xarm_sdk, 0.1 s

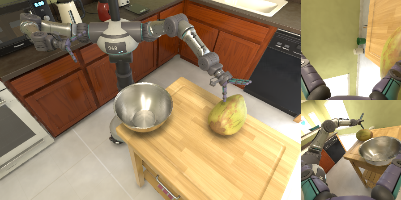R 308 -89 1239, 11 99 -7, 95 -13 -29, 83, tips 0 -73 78, 8 72 81, -8 72 81. L 511 504 1148, 80 51 -31, -27 -16 -95, 83, tips 0 73 78, 8 -73 80, -8 -73 80. Camera 937 179 1621, -65 0 -76, 2 100 -1
right.set_servo_cartesian([307.9, -88.8, 1239.2, -103.4, -72.4, 6.2])
right.set_gripper_position(850)
right.move_thumb(0.0, -73.1, 78.5)
right.move_index(7.6, 72.3, 80.5)
right.move_middle(-7.6, 72.3, 80.5)
left.set_servo_cartesian([511.1, 504.2, 1147.5, -107.9, 0.6, -57.5])
left.set_gripper_position(850)
left.move_thumb(0.0, 73.3, 78.3)
left.move_index(7.6, -72.7, 80.1)
left.move_middle(-7.6, -72.7, 80.1)

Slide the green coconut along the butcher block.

right.set_servo_cartesian([308.2, -88.9, 1239.1, -103.3, -72.4, 6.2])
right.move_thumb(0.0, -72.7, 78.9)
right.move_index(7.6, 72.8, 79.8)
right.move_middle(-7.6, 72.8, 79.8)
left.set_servo_cartesian([510.0, 520.7, 1159.4, -99.5, 1.0, -55.9])
left.move_thumb(0.0, 73.3, 78.2)
left.move_index(7.6, -73.3, 79.4)
left.move_middle(-7.6, -73.3, 79.4)
